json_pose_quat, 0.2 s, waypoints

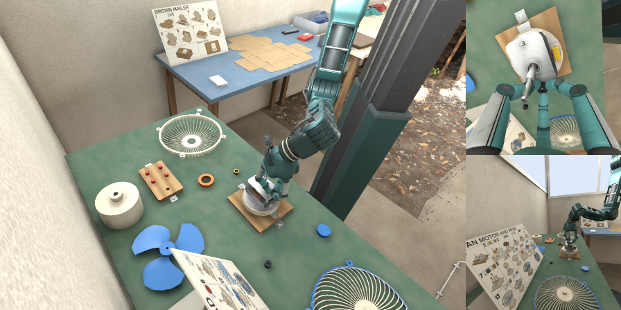R 226 313 891, 0 1 -100, -99 16 0, 11, tips 0 -15 152, 11 6 151, -12 7 152. Base. Camera 342 790 1479, 2 -72 -69, -100 -7 5
{"arm": {"position": [0.226, 0.313, 0.891], "rotation": [0.001, -0.649, 0.761, 0.004], "gripper": 0.011, "thumb": [0.000, -0.015, 0.152], "index": [0.011, 0.006, 0.151], "middle": [-0.012, 0.007, 0.152]}, "base": [0.000, 0.000, 0.000]}

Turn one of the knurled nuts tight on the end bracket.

{"arm": {"rotation": [0.001, -0.691, 0.723, 0.004], "gripper": 0.021, "thumb": [0.000, 0.011, 0.136], "index": [-0.019, -0.011, 0.126], "middle": [0.018, -0.011, 0.127]}, "base": [-0.001, 0.000, 0.000]}
